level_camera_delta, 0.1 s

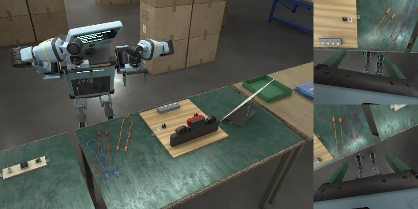R -390 731 1205, 0 100 0, -96 0 -29, 110. L -94 775 1288, 0 100 0, -95 0 -30, 110. Base. Camera 1897, 3 58 81, 100 -4 0

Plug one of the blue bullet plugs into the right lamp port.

R500500501 L500500501 B531474516
